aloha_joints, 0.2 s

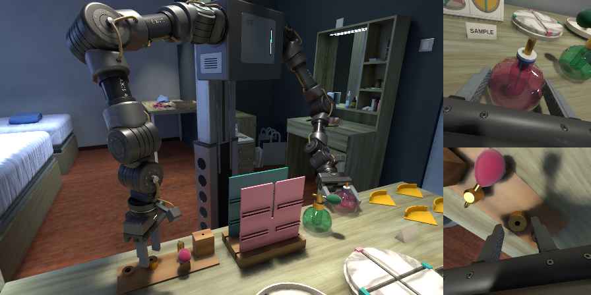R joints 60 74 -125 85 -26 -4 -109, 274 -607 43, 0 0 -100, 51 -86 0, 45. L joints 32 16 -101 65 32 -8 -126, 518 -2 34, 69 -62 -37, -67 -74 0, 84. Torso joints 895. Base. Camera 749 -831 462, -68 68 -29, 71 70 -1
[0.558, 0.277, -1.755, 1.129, 0.560, -0.140, -2.207, 0.76, 1.046, 1.288, -2.181, 1.487, -0.450, -0.062, -1.897, 0.41, 0.895, 0.000, 0.000, 0.000]

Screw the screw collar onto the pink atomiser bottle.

[0.558, 0.275, -1.754, 1.125, 0.561, -0.137, -2.207, 0.67, 0.999, 1.249, -2.181, 1.436, -0.408, -0.046, -1.887, 0.41, 0.895, 0.000, 0.000, 0.000]
